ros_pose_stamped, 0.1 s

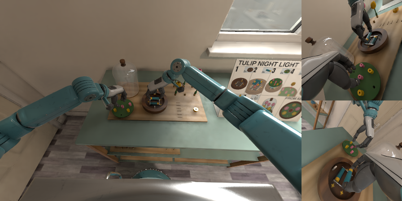R 525 -12 61, 0 0 -100, 0 100 0, 29, tips 15 16 124, 15 76 125, 6 44 63. L 479 169 74, 0 0 -100, -91 42 0, 28, tips 15 -25 124, 23 -68 125, 6 -68 125. Base. Camera 144 2 548, 59 1 -80, 2 -100 0
right_pose: {position: {x: 0.5246, y: -0.0116, z: 0.0612}, orientation: {x: -0.001, y: -1.000, z: 0.000, w: 0.000}}
right_gripper: {position: 0.0288}
right_thumb: {thumb_x: 0.0148, thumb_y: 0.0162, thumb_z: 0.1242}
right_index: {index_x: 0.0153, index_y: 0.0755, index_z: 0.1254}
right_middle: {middle_x: 0.0062, middle_y: 0.0445, middle_z: 0.0629}
left_pose: {position: {x: 0.4785, y: 0.1689, z: 0.0740}, orientation: {x: 0.538, y: -0.843, z: 0.000, w: 0.002}}
left_gripper: {position: 0.0276}
left_thumb: {thumb_x: 0.0149, thumb_y: -0.0252, thumb_z: 0.1244}
left_index: {index_x: 0.0234, index_y: -0.0678, index_z: 0.1254}
left_middle: {middle_x: 0.0060, middle_y: -0.0679, middle_z: 0.1253}
base: {forward: 0.0000, left: 0.0000, turn_left: 0.000}

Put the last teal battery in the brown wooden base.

right_pose: {position: {x: 0.5245, y: -0.0116, z: 0.0562}, orientation: {x: -0.005, y: -1.000, z: 0.000, w: 0.000}}
right_gripper: {position: 0.0133}
right_thumb: {thumb_x: 0.0155, thumb_y: 0.0326, thumb_z: 0.1215}
right_index: {index_x: 0.0169, index_y: 0.0596, index_z: 0.1224}
right_middle: {middle_x: 0.0062, middle_y: 0.0440, middle_z: 0.0635}
left_pose: {position: {x: 0.4786, y: 0.1690, z: 0.0737}, orientation: {x: 0.538, y: -0.843, z: 0.000, w: 0.002}}
left_gripper: {position: 0.0281}
left_thumb: {thumb_x: 0.0149, thumb_y: -0.0249, thumb_z: 0.1249}
left_index: {index_x: 0.0234, index_y: -0.0680, index_z: 0.1255}
left_middle: {middle_x: 0.0059, middle_y: -0.0681, middle_z: 0.1253}
base: {forward: 0.0000, left: 0.0001, turn_left: 0.000}
